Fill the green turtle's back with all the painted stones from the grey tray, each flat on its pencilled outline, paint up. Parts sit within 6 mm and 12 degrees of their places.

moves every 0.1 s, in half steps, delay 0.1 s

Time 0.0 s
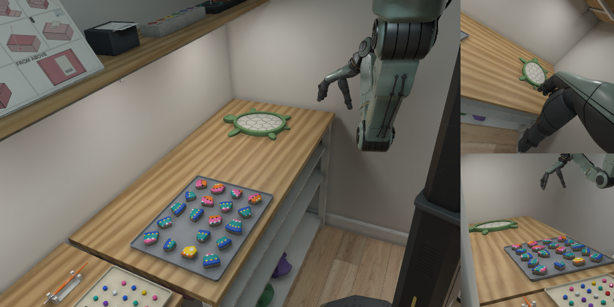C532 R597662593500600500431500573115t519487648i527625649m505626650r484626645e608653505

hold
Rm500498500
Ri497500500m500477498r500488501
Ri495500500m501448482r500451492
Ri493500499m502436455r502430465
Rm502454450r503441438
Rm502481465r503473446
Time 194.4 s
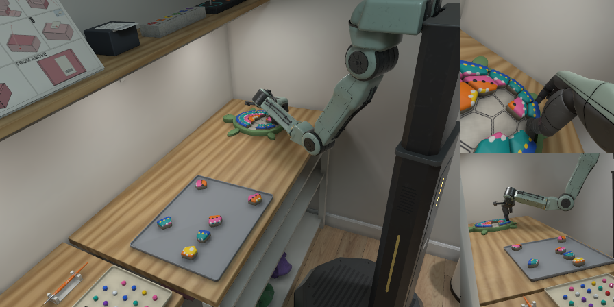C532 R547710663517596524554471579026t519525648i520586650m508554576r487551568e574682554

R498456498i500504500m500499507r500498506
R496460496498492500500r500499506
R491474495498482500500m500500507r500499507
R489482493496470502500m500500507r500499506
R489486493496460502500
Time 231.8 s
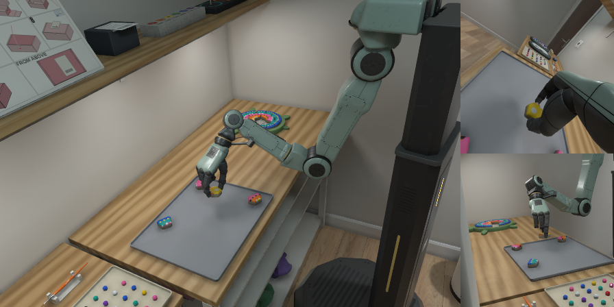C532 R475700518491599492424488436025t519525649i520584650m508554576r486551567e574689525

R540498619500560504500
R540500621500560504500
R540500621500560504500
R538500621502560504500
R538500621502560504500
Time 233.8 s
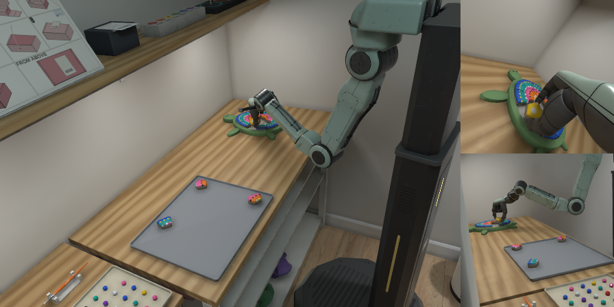C532 R518702651498596529502471596025t519525649i520584650m508554576r486551567e575685546

R520502576506538497500
R513500555504528498500
R507500533502516498500
R501500514502506498500
hold
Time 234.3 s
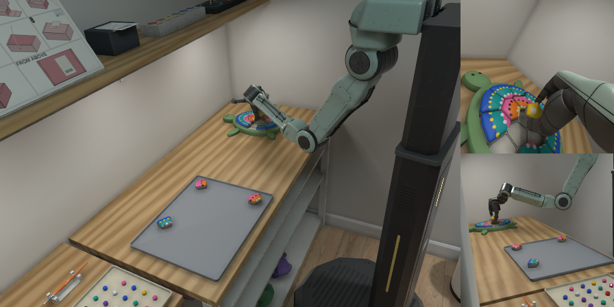C532 R523703667507595531527468591025t519525649i520584650m508554576r486551567e568679556

hold
R500500500
hold
hold
hold
R500508502498504500500
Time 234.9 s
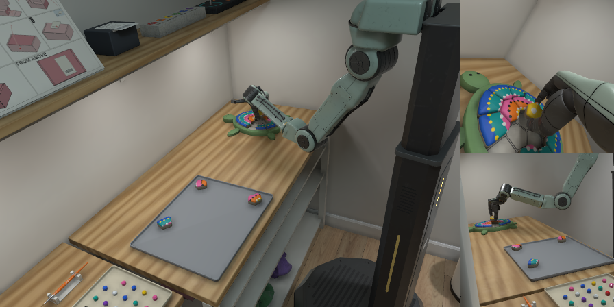C532 R523703667508595531527468591025t519525649i520584650m508554576r486551567e568679556

R500518504496506500500
R500522504496506500500
R500522502
R500520500
R500516498
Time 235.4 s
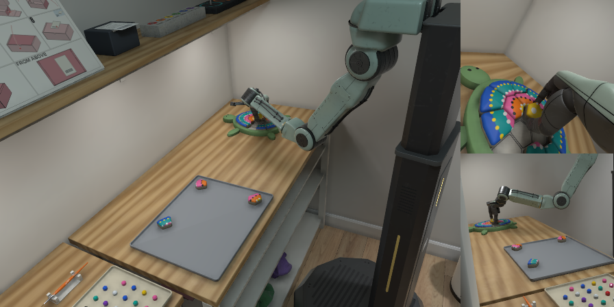C532 R523709667509595529530470590025t519525649i520584650m508554576r486551567e567678557

R500510500
R500506500
R500502500
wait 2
R500500500t502508499i501493499
R500502502t500499500i500499500
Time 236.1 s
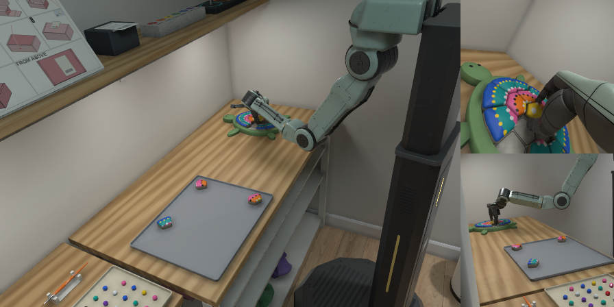C532 R523711667509595529530470590025t519525649i520584650m508554576r486551567e567679557

Ri500501500
R502498502
R502494504t500499500i500501500
R502486504i500502500
R502468502t500496500i499507500m500500501r500500501
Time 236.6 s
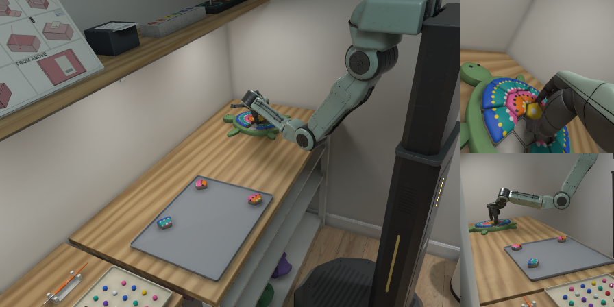C532 R523710668509595529530470590028t519522649i520585650m508554576r486551567e567678557

R500456498t500493500i499510500m500499506r500498506
R492462485498492502500t500491500i500511500m500498509r500499506
R485476467498482502500m500498509r500499507
R477484454498470502500t500498500m500500507r500499506
R472486444496460504500m500501505r500499505
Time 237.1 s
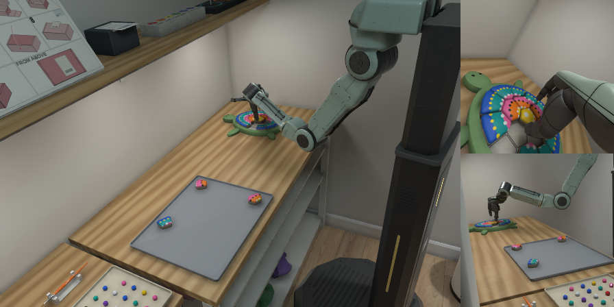C532 R521701663505596529522471593042t519513649i520598650m508552585r486550575e570681553

R465490433495450507500r500499503
R460496422495442507500
R458498418493438507500r500500501
R456498418492436505500
R456500416492436505500
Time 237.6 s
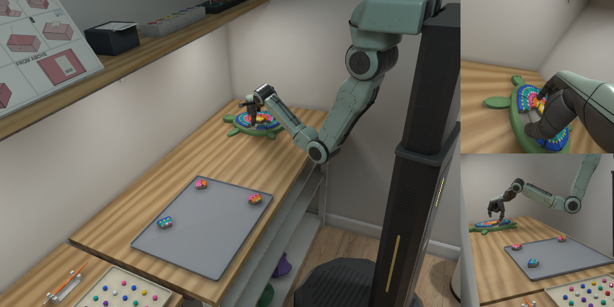C532 R510699643487597522474475593043t519514649i520598650m508553589r487548579e580688542

R454502416490436505500
R454502418488436503500
R454502420490438501500
R452502418490438501500
R452504416488436501500
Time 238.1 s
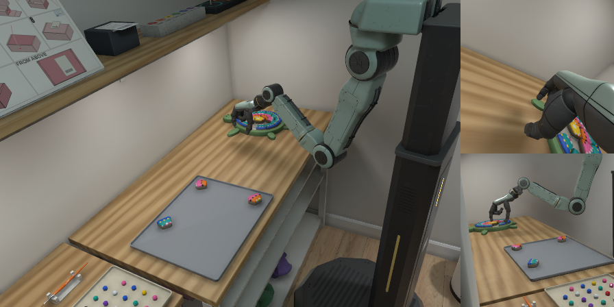C532 R497699619478597504426481564043t519514649i520598650m508553589r486549580e582688541

R452506418488436499500
R450504419490438497500
R448506419490438497500
R448506419490436497500
R450506417491436495500
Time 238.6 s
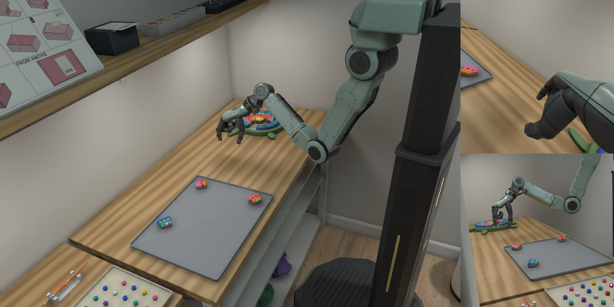C532 R483701595484597484402486513043t519514649i520598650m508553589r486549580e573684547

R447508415493438493500
R447508415493438493500
R447508415493438493500
R447510415495440492500
R447510413495438492500
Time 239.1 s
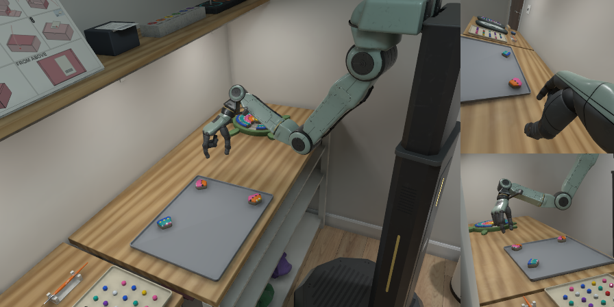C532 R470703572503597475411492456043t519514649i520598650m508553589r486549580e555675552

R450508417497440490500
R452506420499444492500
R457504428499450494500
R464500437499458494500
R471504451502468496500
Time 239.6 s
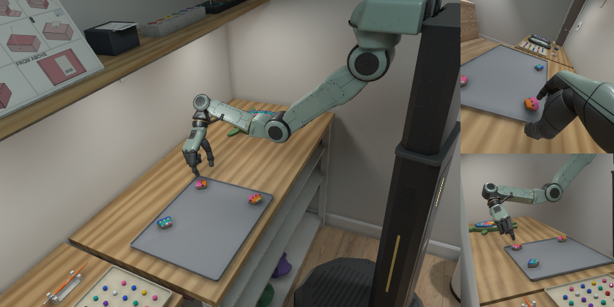C532 R458705550523595481445497416043t519514649i520598650m508553589r486549580e532658550

R478512464502476498500
R488510479500486500500
hold
hold
R502500502
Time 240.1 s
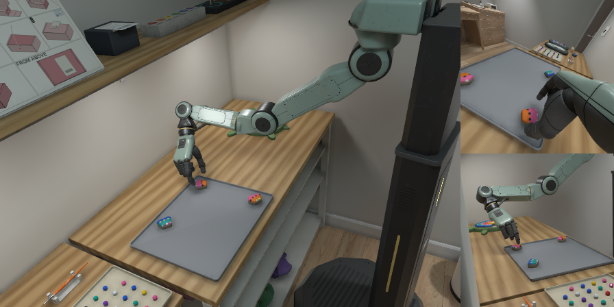C532 R454707544527595486459498409043t519514649i520598650m508553589r486549580e526652548

hold
hold
R500516500500504500500t501501500i500499500
R502530502t501505500i500496500
R502534502500504500500i500495500
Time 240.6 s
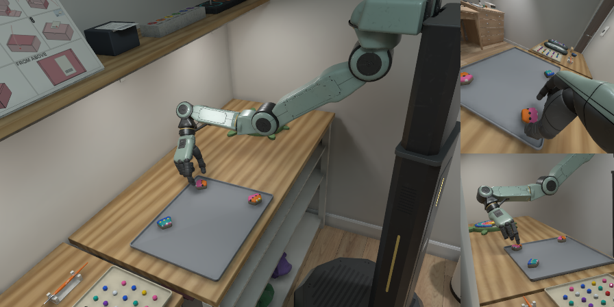C532 R455709544527595485457498410042t519514649i520598650m508553589r486549580e526653548

R500530500500502500500t500505500i500495500
R500522500t500504500i500495500
R500512500t500504500i500495500
R500506500t500504500i500494500
Rt500504500i500494500
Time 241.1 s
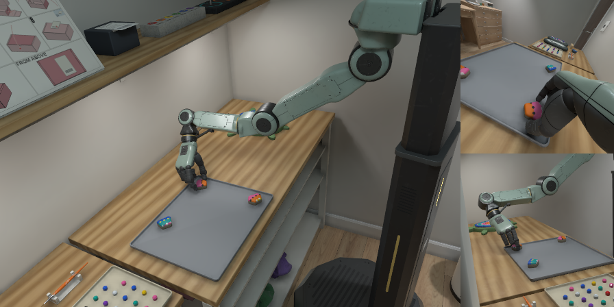C532 R455715544527595485456498410031t520521649i520589650m508553589r486549580e526652548

Rt500504500i500494500
Rt500500499i500498500
Rt501506499i501494499m500500499r500500499
Rt501512498i502488497m500500496r500500496
R500498500t501516497i502485496
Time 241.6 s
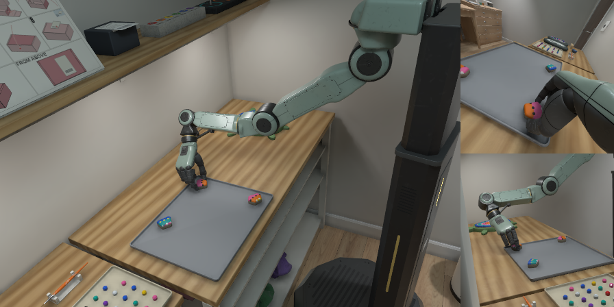C532 R455715544527595485456498410027t519523648i520585650m508553589r486549579e526653548

R500492500m500500496r500500496
R500484500t501517497i501486497m500500496r500500497
R500472500m500500496r500500497
R500462502500502500500i502485497m500500496r500501497
R505458510500508500500
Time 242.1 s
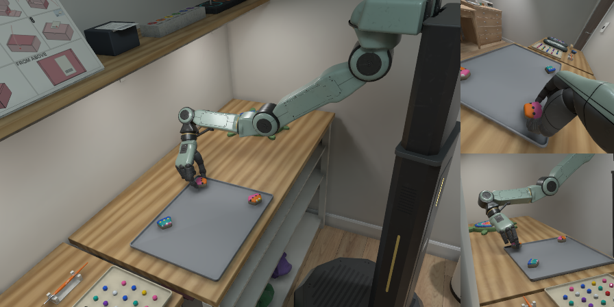C532 R455711544527595485456498410025t519524648i520585650m508553582r487549573e527654548

R514462519498518500500m500500496r500501497
R523470530498530500500
R528480541496540500500m500501497r500501497
R535490551496550500500
R540496556496556502500
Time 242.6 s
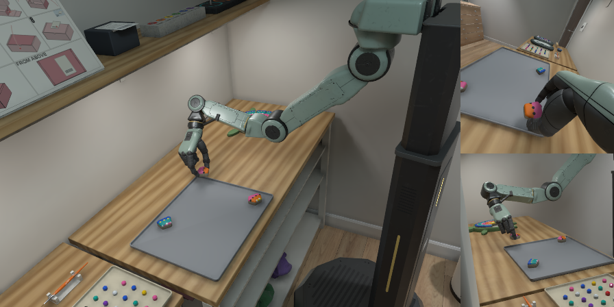C532 R459703551521595477434496425026t519524648i520585650m508554577r486550569e541666550

R544498558496560504500m500500499r500501499
R544496560496562504500
R544496560496562504500
R544496560498562504500
R546496560500562502500
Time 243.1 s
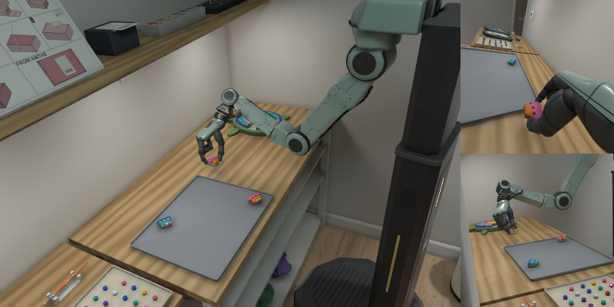C532 R470702568500595468404491475026t519524648i520585650m508554576r486552567e564681547

R544496558500562504500
R544498558500562504500
R544498558500562504500
R544498556502562504500
R542498556504564504500t503515498
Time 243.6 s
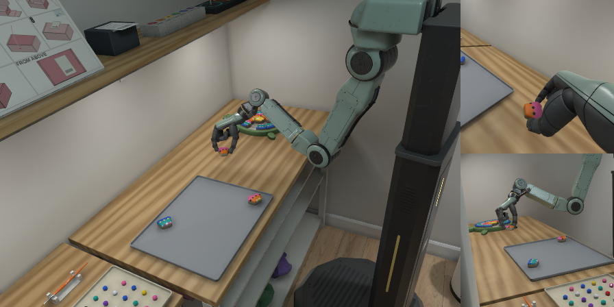C532 R482700584477594474407487534026t519524648i520585650m508554576r486552567e581689537

R542500556504564502500
R542500556504562502500
R540500556504562502500
R540502554506564501500
R540502554506564501500
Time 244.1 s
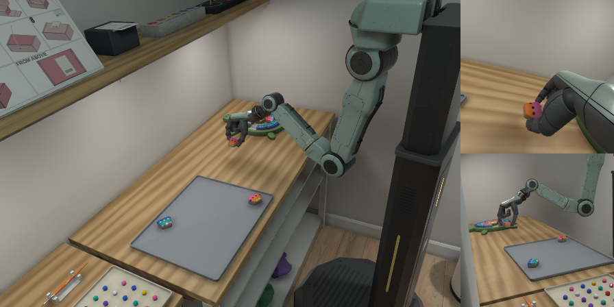C532 R493700601464593494443483580026t520524649i520585650m508554576r486552567e589692528

R538500555506564499500t501516497
R536502555506564499500
R536504555506564499500
R536504555506564497500
R534502557506564495500
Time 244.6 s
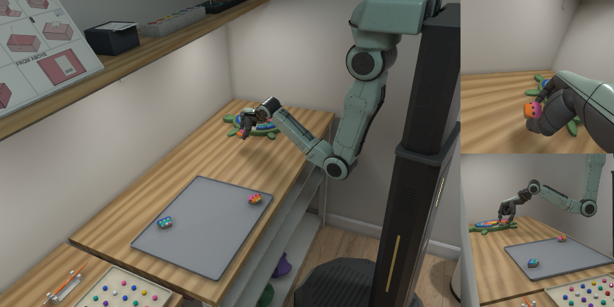C532 R504700617467592520499479598026t520524649i520585650m508554576r486552567e587692527

R534502557506564495500
R534504557506564495500
R532504557505564493500
R532502557503564494500
R532502559503564494500
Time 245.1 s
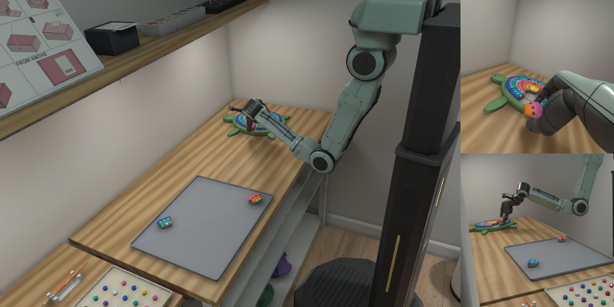C532 R515701633487591538554474580026t520524649i520585650m508554576r486552567e572687538

R532504559503564494500
R527504554501558494500
R525504550501552494500
R525502546501548494500
R522500540500544496500
